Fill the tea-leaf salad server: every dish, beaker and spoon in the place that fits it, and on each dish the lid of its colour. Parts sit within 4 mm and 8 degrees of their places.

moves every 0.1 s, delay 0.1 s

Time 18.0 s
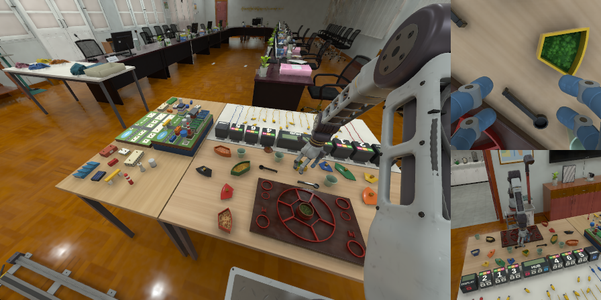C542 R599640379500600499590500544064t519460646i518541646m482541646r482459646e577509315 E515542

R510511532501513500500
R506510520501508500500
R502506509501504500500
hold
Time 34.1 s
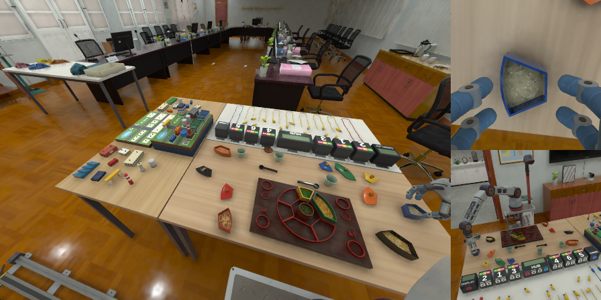C542 R703645326500600500511500599064t518460646i518540647m482540647r482460647e634534285 E515542

R499512499500499500500
R499515499
R499514500
R500511500
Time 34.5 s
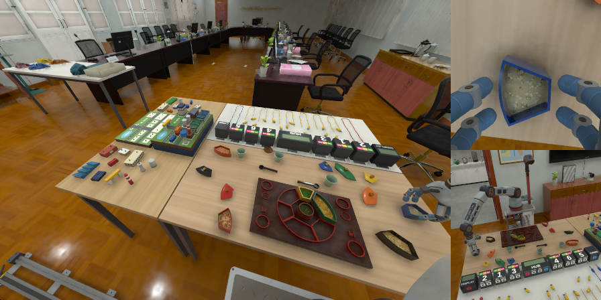C542 R702650325500600500510500599064t518460646i518540647m482540647r482460647e634536285 E515542

R500507500
hold
hold
hold
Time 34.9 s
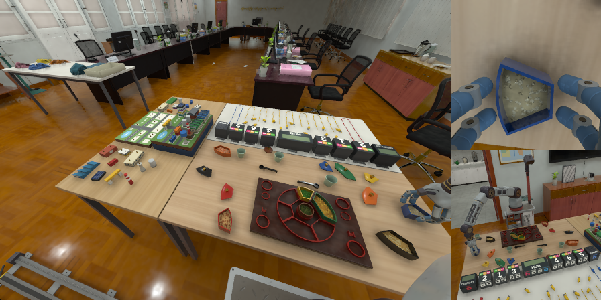C542 R702652325500600500510500599064t518460646i518540647m482540647r482460647e635538285 E515542

R500501500t500504500i500496500m500497500r500504500
R500502500t500507500i500493500m500495500r500507500
Rt500505500i500495500r500505500
Rt500505500i500495500m500495500r500505500
Rt500500501i500499500m500495500r500505500
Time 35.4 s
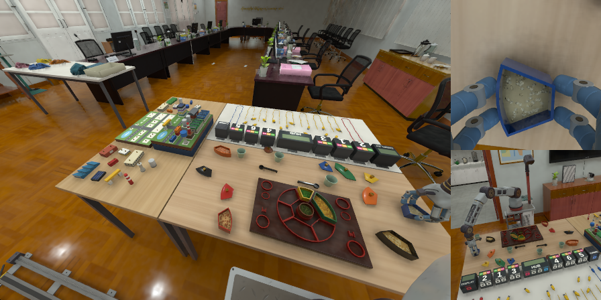C542 R702653325500600500510500599054t518466647i518535647m482535647r482466647e635538286 E515542

Rm500495500
Rt500503499i500495499
R498499500t500508498i500489498m500489498r500511498
R492494499500502500500t500513497i500482496m500483496r500517496
R483486500500505500500i500482496m500482495r500518495
